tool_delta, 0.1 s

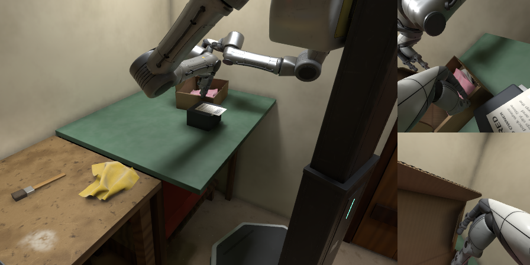R 15 351 1374, -50 82 28, -33 -48 81, 41, tips 9 -10 133, 23 47 132, 6 47 80, -11 44 71. L 33 458 1141, -13 99 8, -46 1 -89, 0, tips 17 -41 134, 18 -59 135, 7 -48 68, -11 -46 60. Base. Camera 1350, 1 50 87, 100 -3 0

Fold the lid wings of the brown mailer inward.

R508501504500500500501t500501501i500500500m500500500r500500500 L502502509499500500500t505465483i507533482m500500500r500500501 B500500500
